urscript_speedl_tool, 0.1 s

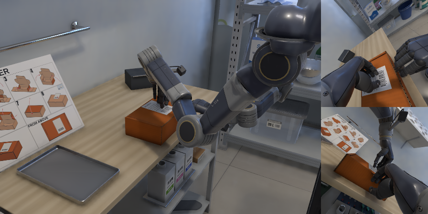R 103 562 1062, -59 74 33, -65 -67 36, 16, tips 15 32 124, 21 61 125, 3 65 126, -13 61 122, -28 64 109. L 24 515 1114, 0 100 -1, -33 -2 -94, 15, tips 15 -31 124, 21 -60 126, 4 -62 126, -12 -61 122, -27 -63 109. Base. Camera 1372, 1 43 90, 100 -2 0

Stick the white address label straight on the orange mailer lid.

speedl(in_tool([0.000, 0.000, 0.000, 0.00, 0.00, 0.00]), a=5) # right
rq_move(213) # right
set_thumb([0.000, 0.000, 0.000]) # right
set_index([0.000, 0.000, 0.000]) # right
set_middle([0.002, -0.023, -0.003]) # right
set_ring([0.000, 0.000, 0.000]) # right
set_little([0.000, 0.000, 0.000]) # right
speedl(in_tool([-0.110, -0.019, -0.007, 0.00, 0.00, 0.00]), a=5) # left
rq_move(239) # left
set_thumb([0.000, -0.023, 0.001]) # left
set_index([0.000, 0.000, 0.000]) # left
set_middle([0.000, 0.021, 0.002]) # left
set_ring([0.000, 0.011, 0.000]) # left
set_little([-0.003, 0.031, 0.000]) # left
set_base([0.000, 0.000, 0.00])
